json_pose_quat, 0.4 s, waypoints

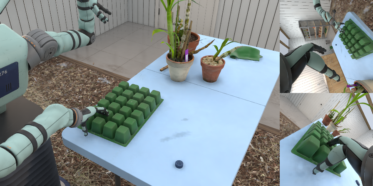R 410 184 37, 6 35 -93, 15 92 36, 81, tips 13 -10 103, 18 90 104, 3 93 105. L 263 468 334, 63 34 -70, -47 88 -1, 81, tips 13 10 103, 18 -89 104, 3 -90 105. Camera 955 -357 683, -45 70 -56, 84 54 0
{"right": {"position": [0.410, 0.184, 0.037], "rotation": [0.015, 0.078, 0.980, 0.180], "gripper": 0.081, "thumb": [0.013, -0.010, 0.103], "index": [0.018, 0.090, 0.104], "middle": [0.003, 0.093, 0.105]}, "left": {"position": [0.263, 0.468, 0.334], "rotation": [0.379, -0.225, 0.893, 0.092], "gripper": 0.081, "thumb": [0.013, 0.010, 0.103], "index": [0.018, -0.089, 0.104], "middle": [0.003, -0.090, 0.105]}}

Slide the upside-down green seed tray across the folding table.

{"right": {"position": [0.410, 0.146, 0.035], "rotation": [0.014, 0.074, 0.982, 0.174], "gripper": 0.073, "index": [0.018, 0.087, 0.105], "middle": [0.003, 0.084, 0.106]}, "left": {"middle": [0.003, -0.089, 0.105]}}
